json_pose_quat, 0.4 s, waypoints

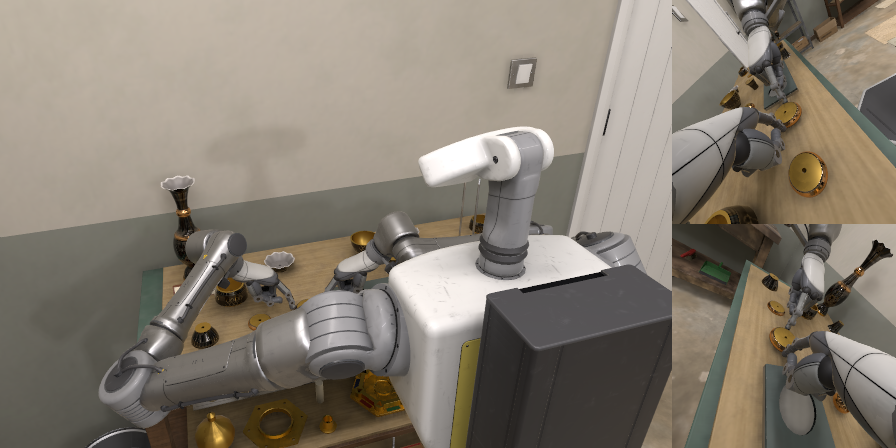R 500 91 811, 0 0 -100, 45 89 0, 0, tips 27 84 102, 30 114 132, 6 44 69, -11 41 63. L 538 301 811, 0 0 -100, -18 98 0, 0, tips 27 -85 102, 32 -116 132, 6 -43 71, -11 -41 63. Base. Camera -467 384 1593, 85 -23 -48, -27 -96 -3
{"right": {"position": [0.500, 0.091, 0.811], "rotation": [0.000, -0.233, -0.972, 0.001], "gripper": 0.000, "thumb": [0.027, 0.084, 0.102], "index": [0.030, 0.114, 0.132], "middle": [0.006, 0.044, 0.069], "ring": [-0.011, 0.041, 0.063]}, "left": {"position": [0.538, 0.301, 0.811], "rotation": [0.001, -0.088, 0.996, -0.002], "gripper": 0.000, "thumb": [0.027, -0.085, 0.102], "index": [0.032, -0.116, 0.132], "middle": [0.006, -0.043, 0.071], "ring": [-0.011, -0.041, 0.063]}, "base": [0.000, 0.000, 0.000]}

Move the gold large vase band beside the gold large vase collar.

{"right": {"position": [0.500, 0.091, 0.816], "rotation": [0.000, -0.233, -0.973, 0.000], "thumb": [0.027, 0.083, 0.103], "index": [0.031, 0.123, 0.129]}, "left": {"position": [0.538, 0.300, 0.815], "rotation": [0.000, -0.088, 0.996, -0.003], "thumb": [0.028, -0.086, 0.102], "index": [0.033, -0.124, 0.129], "middle": [0.006, -0.043, 0.069]}}
